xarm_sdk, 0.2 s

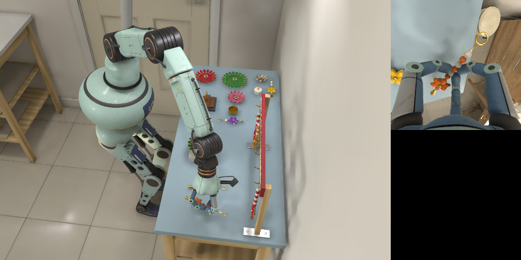R 417 -521 57, 7 -33 -94, -37 -88 28, 10, tips 0 -17 132, 9 6 132, -10 6 131. Base. Camera 507 -1154 1145, -14 67 -73, 98 19 -1
arm.set_servo_cartesian([416.9, -521.3, 57.1, 163.3, -10.8, -19.6])
arm.set_gripper_position(57)
arm.move_thumb(0.0, -16.6, 131.7)
arm.move_index(8.7, 5.8, 131.7)
arm.move_middle(-9.7, 5.6, 131.4)
base.move(0.0, 0.0, 0.0)

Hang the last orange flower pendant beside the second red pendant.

arm.set_servo_cartesian([422.1, -517.3, 80.3, 157.1, -21.8, -14.3])
arm.set_gripper_position(0)
arm.move_thumb(0.0, -14.4, 130.3)
arm.move_index(7.5, 3.6, 130.1)
arm.move_middle(-8.6, 4.0, 130.7)
base.move(0.0, -0.1, 0.0)
